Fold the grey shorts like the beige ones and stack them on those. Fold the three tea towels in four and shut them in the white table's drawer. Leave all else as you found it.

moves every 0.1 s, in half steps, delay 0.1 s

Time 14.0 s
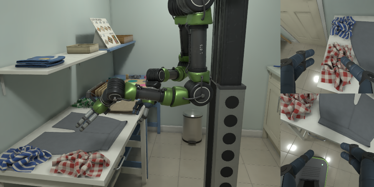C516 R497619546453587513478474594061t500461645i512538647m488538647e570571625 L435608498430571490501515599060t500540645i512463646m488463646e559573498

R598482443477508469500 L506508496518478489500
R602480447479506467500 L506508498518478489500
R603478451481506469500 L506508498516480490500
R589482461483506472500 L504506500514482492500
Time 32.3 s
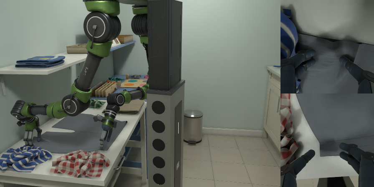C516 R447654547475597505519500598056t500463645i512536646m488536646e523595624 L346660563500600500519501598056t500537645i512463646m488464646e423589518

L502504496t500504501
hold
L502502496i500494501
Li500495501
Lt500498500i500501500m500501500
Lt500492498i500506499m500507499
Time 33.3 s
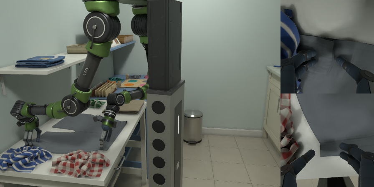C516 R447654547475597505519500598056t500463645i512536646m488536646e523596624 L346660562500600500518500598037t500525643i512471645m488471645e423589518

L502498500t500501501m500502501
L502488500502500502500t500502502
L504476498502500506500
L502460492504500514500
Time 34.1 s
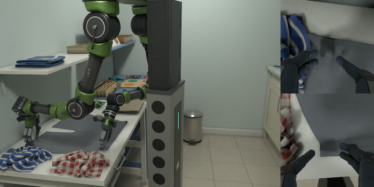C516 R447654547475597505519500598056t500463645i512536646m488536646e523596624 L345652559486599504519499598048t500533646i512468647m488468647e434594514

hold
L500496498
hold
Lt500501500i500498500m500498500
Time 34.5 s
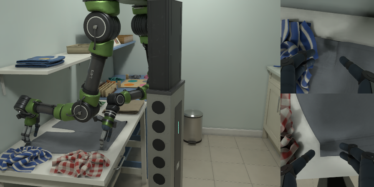C516 R447654547475597505519500598056t500463645i512536646m488536646e523596624 L345650558480598505519499598056t500537645i512464647m488464647e436594513

L500496492500500502500t500502500
L495496482500500506500i500498500m500498500
L487494466502500512500
L479492455502500516500
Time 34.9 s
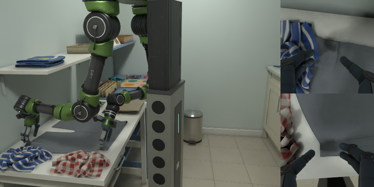C516 R447654547475597505519500598056t500463645i512536646m488536646e523596624 L344649556478597505519499598059t500539645i512463647m488463647e437595512

L474494449503500518500
L475502451500500516500
L479518463
L483538478
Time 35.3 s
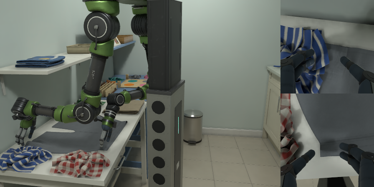C516 R447654547475597505519500598056t500463645i512536646m488536646e523596624 L339649548469595506519500598059t500539645i512463647m488462647e438595510

L488546488500500498500
L492544496
L496528498
hold
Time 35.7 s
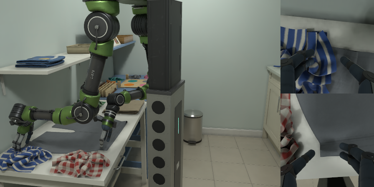C516 R447654547475597505519500598056t500463645i512536646m488536646e523596624 L337656546469595506519500598059t500539645i512463647m488462647e435595510

hold
hold
L502500500t500498500i500502500m500501500
Lt500495500i500505500m500505500
hold
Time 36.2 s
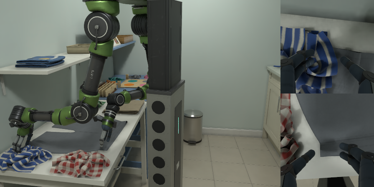C516 R447654547475597505519500598056t500463645i512536646m488536646e523596624 L337657546469595506519500598058t500538645i512463647m488463647e435595510

Lt500495500i500505500m500505500
Lt500495500i500506500m500505500
Lt500495500i500506500m500505500
Lt500495500i500506500m500505500
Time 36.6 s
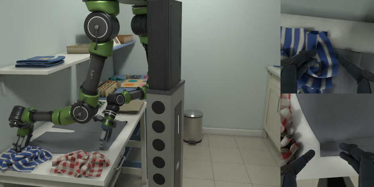C516 R447654547475597505519500598056t500463645i512536646m488536646e523596624 L337658546469595506519500598046t500532645i512470647m488469647e435595510

Lt500495500i500506500m500505500
Lt500495500i500506500m500505500
Lt500495500i500506500m500505500
Lt500495500i500506500m500505500
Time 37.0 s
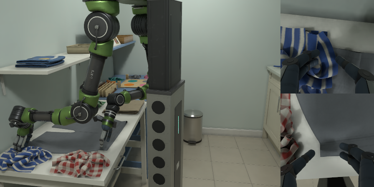C516 R447654547475597505519500598056t500463645i512536646m488536646e523596624 L337658546469595506519500598034t500526645i512477647m488474647e435595510

Lt500495500i500506500m500505500
Lt500495500i500506500m500505500
Lt500495500i500506500m500505500
Lt500495500i500506500m500505500
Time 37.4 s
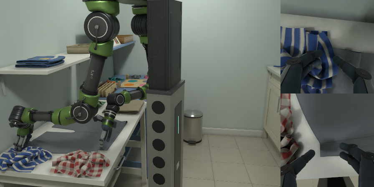C516 R447654547475597505519500598056t500463645i512536646m488536646e523596624 L337658546469595506519500598021t500520645i512483647m488479647e435595510

Lt500495500i500506499m500505500
Lt500495500i500506499m500505500
Lt500495500i500506500m500505500
Lt500495500i500505500m500505500
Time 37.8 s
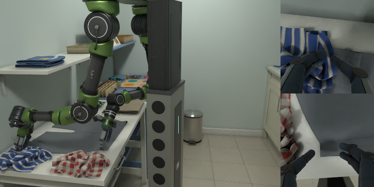C516 R447654547475597505519500598056t500463645i512536646m488536646e523596624 L337658546469595506519500598009t500514645i512490646m488485647e435595510

Lt500495500i500505500m500505500
Lt500495500i500505500m500505500
Lt500495500i500505500m500506500
Lt500495500i500505500m500506500
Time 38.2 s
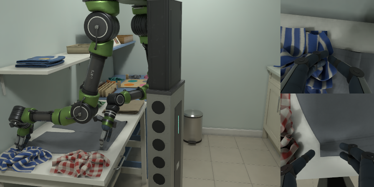C516 R447654547475597505519500598056t500463645i512536646m488536646e523596624 L337658546469595506519500598000t500508645i512496647m488491647e435595510

Lt500495500m500506500
Lt500495500m500506500
Lt500496498i500505498m500503499
Lt500486493i500512494m500511495
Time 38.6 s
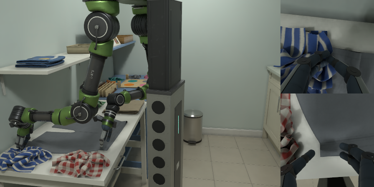C516 R447654547475597505519500598056t500463645i512536646m488536646e523596624 L337658546469595506519500598000t500505647i512497648m488496648e435595510

Lt500477486i500520489m500518490
Lt500474483i500522487m500521488
hold
Lt500477485
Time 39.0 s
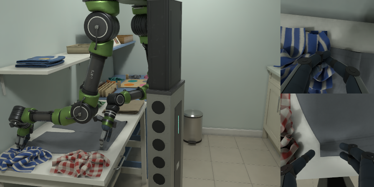C516 R447654547475597505519500598056t500463645i512536646m488536646e523596624 L337658546469595506519500598000t500500643i512500646m488499646e435595510

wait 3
L500498492
L499496482500500502500
L497494468500500506500m500518490
L495492456500500508500
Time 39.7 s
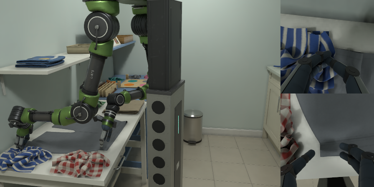C516 R447654547475597505519500598056t500463645i512536646m488536646e523596624 L336657543468595506519500598000t500500643i512500646m488499646e436595509

L495490452500500510500
L495486450500498512500
L497480452502498514500
L501476454502500516500
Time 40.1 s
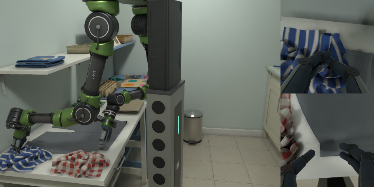C516 R447654547475597505519500598056t500463645i512536646m488536646e523596624 L335655535462592507518500598000t500500643i512501646m488499646e439596507

L503472456502500516500
L503470458502500516500
L503474464502500514500
L503480472502500512500
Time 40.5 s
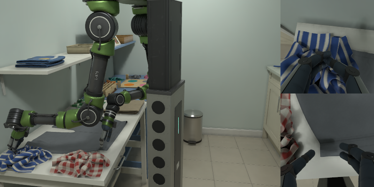C516 R447654547475597505519500598056t500463645i512536646m488536646e523596624 L335651528454588508518500598000t500500643i512501646m488499646e444597505

L501488482
hold
Lt500505502i500497501m500497501
Lt500506502i500495501m500496501
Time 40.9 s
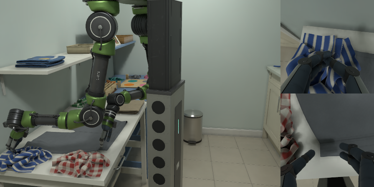C516 R447654547475597505519500598056t500463645i512536646m488536646e523596624 L335649526451587509518500598000t500501644i512500646m488499646e445597505

Li500495501
Li500497500
L502496502t500502500i500498500
L498496506t500510501i500491501m500492501
L494496514498500502500t500521502i500483501m500483501
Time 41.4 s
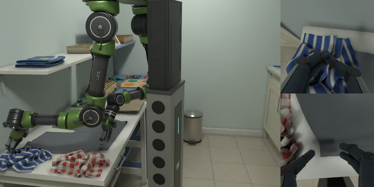C516 R447654547475597505519500598056t500463645i512536646m488536646e523596624 L335649526451587509518500598000t500503644i512497646m488496646e445597505

L487494524496500502500t500530501i500472500m500471500
L481492533494500502500t500524500i500475500m500475500
L477490537494500502500
L477492539494500502500
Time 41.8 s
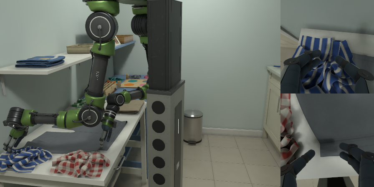C516 R447654547475597505519500598056t500463645i512536646m488536646e523596624 L332648530451587507518503598046t500533646i512470647m488469647e442597506

L477492539494500502500m500498500
L477494539494502502500i500499500
L477500535t500499500i500501499
L477510531
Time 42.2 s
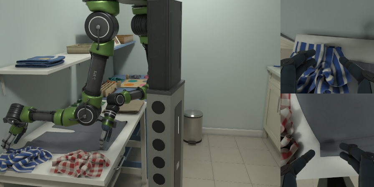C516 R447654547475597505519500598056t500463645i512536646m488536646e523596624 L328647536450586504519506598054t500536645i512465647m488466647e438595508

L481522525
L485530518
L490536512
L496538506
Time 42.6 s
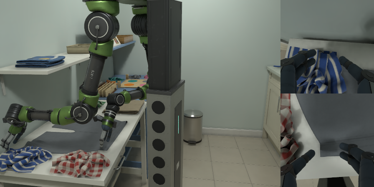C516 R447654547475597505519500598056t500463645i512536646m488536646e523596624 L324652540450586504519507598052t500535645i512467646m488466647e434594509

L500534502
L502528500
L504516500
hold
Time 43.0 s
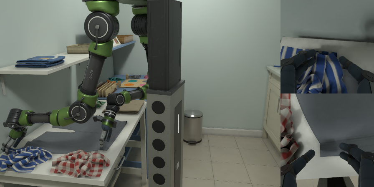C516 R447654547475597505519500598056t500463645i512536646m488536646e523596624 L324657541450586504519507598052t500535645i512467646m488466647e433594509

L502500500
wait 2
L502500500
hold
L502502500
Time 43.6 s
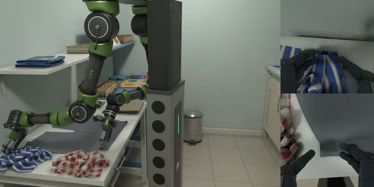C516 R447654547475597505519500598056t500463645i512536646m488536646e523596624 L324658541450586504519507598052t500535645i512467646m488466647e433594509

L502502500
hold
L502502500
Lt500495500i500504500m500506499
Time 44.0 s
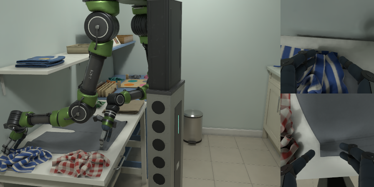C516 R447654547475597505519500598056t500463645i512536646m488536646e523596624 L324659541450586504519507598052t500535645i512467646m488466647e433594509

hold
L502502500t500499500i500501500m500501499
Lt500490498i500508499m500508499
Lt500481494i500515497m500515497
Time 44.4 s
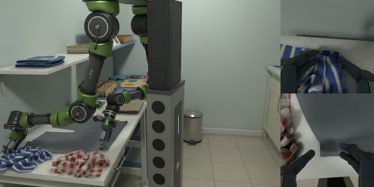C516 R447654547475597505519500598056t500463645i512536646m488536646e523596624 L324659541450586504519507598045t500532645i512469646m488469646e433594509

L502502500t500477493i500518496m500518496
Lt500486496i500512497
L502502500t500497501i500505500m500506500
Lt500503504i500500502m500501502
